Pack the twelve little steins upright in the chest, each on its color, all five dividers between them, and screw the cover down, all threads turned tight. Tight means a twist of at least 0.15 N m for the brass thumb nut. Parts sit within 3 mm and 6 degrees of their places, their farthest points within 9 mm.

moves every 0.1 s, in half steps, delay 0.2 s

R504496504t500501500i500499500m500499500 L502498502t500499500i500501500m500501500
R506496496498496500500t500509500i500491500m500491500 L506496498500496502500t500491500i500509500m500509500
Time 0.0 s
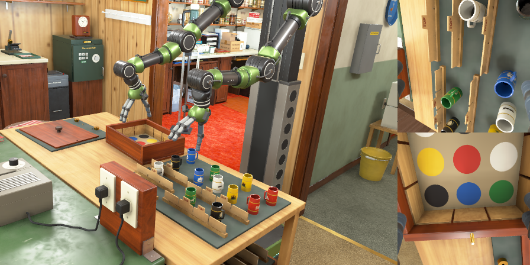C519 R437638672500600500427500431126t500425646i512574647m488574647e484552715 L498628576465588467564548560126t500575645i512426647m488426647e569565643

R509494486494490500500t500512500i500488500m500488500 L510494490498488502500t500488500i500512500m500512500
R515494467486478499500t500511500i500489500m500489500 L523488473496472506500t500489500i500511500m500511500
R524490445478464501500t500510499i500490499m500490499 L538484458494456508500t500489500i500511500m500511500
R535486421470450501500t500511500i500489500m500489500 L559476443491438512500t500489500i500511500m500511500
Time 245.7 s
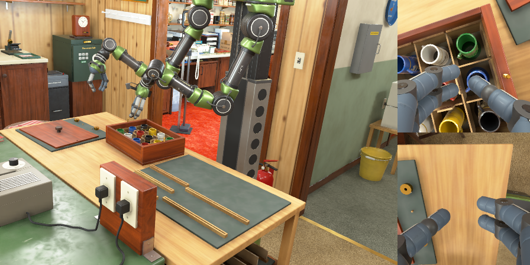C519 R374628748500600500563500578030t500476646i512523647m488523647e462611769 L438636672478595477455511589010t500514645i512487647m488488646e537615679

L546498542535460476500
L531498529525474483500
L517498515512486491500
hold
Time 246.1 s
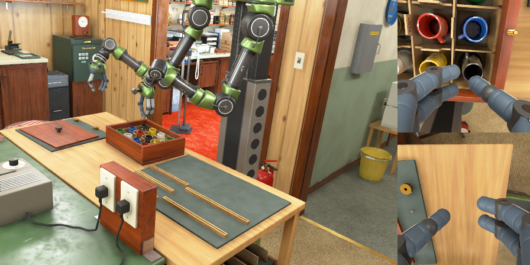C519 R374628748500600500563500578030t500476646i512523647m488523647e462611769 L447637681498600497433501574010t500514645i512487647m488488646e539616679

hold
hold
L504510498
L504524498
L504538498
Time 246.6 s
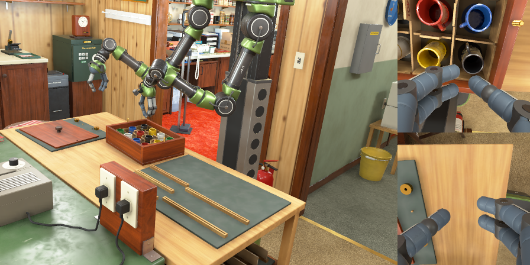C519 R374628748500600500563500578030t500476646i512523647m488523647e462611769 L448637681500600500431500572010t500514645i512487647m488488646e539616679

L502546498
L502550498
L502548498
L504542500
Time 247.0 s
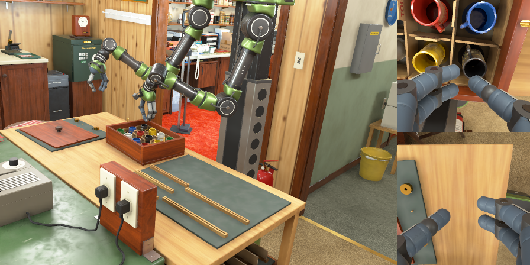C519 R374628748500600500563500578030t500476646i512523647m488523647e462611769 L448644681500600500431500572010t500514645i512487647m488488646e541617679

L504534500t500496500i500504500m500504500
L504522500t500495500i500505500
L502510500i500505500m500504500
Lt500495500i500505500m500505500
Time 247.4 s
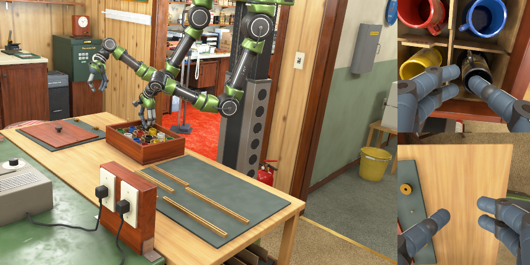C519 R374628748500600500563500578030t500476646i512523647m488523647e462611769 L448651681500600500431500572006t500512645i512489647m488489646e544617679

Lt500495500i500505500
Lt500499500i500501500m500501500
Lt500495497i500505498m500504498
Lt500489494i500509495m500508496
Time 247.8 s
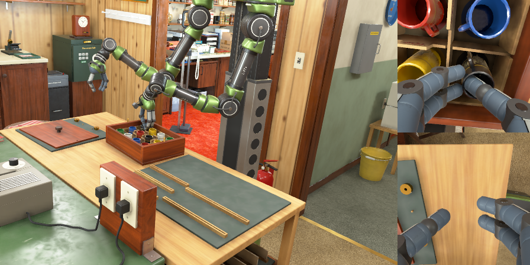C519 R374628748500600500563500578030t500476646i512523647m488523647e462611769 L448652681500600500431500572000t500508646i512493647m488493647e544617679

Lt500486493i500511495m500510495
Lt500488493i500510495
Lt500488494i500510495m500510495
L502486500
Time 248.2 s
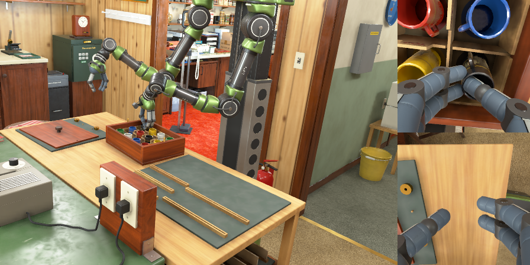C519 R374628748500600500563500578030t500476646i512523647m488523647e462611769 L448652681500600500431500572000t500506644i512495646m488494646e544617680

L502472500
L502454498
L502440498
L502430498
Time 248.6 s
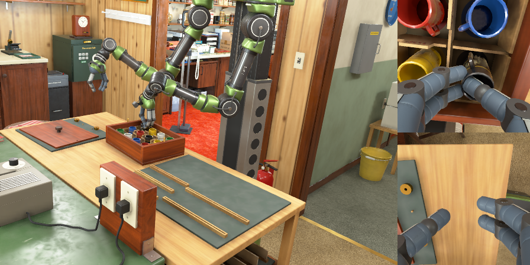C519 R374628748500600500563500578030t500476646i512523647m488523647e462611769 L448649681500600500431500572000t500506644i512495646m488494646e543617679

L504430500
L504442500
L502454500
L502472500
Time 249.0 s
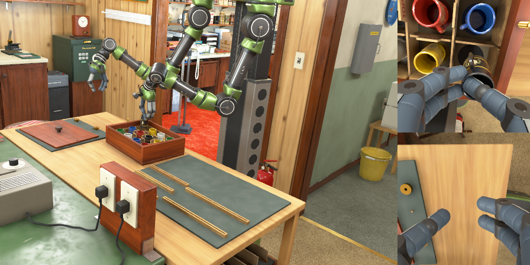C519 R374628748500600500563500578030t500476646i512523647m488523647e462611769 L448637681500600500431500572000t500506644i512495646m488494646e539616679

hold
hold
hold
L504514498496500496500
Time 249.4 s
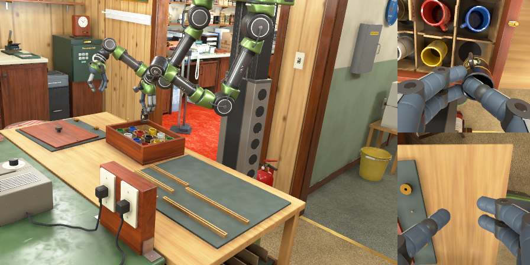C519 R374628748500600500563500578030t500476646i512523647m488523647e462611769 L448633681500600500431500572000t500506644i512495646m488494646e537616679

L504532498492500494500
L504556498494500494500
L502570498496500496500
L504574498
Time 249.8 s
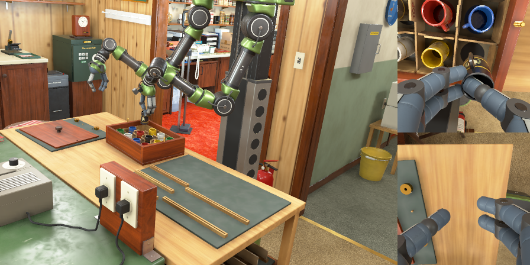C519 R374628748500600500563500578030t500476646i512523647m488523647e462611769 L448638681503600497431505572000t500506644i512495646m488494646e538616679

L504568500
L504550500
L502532500
hold
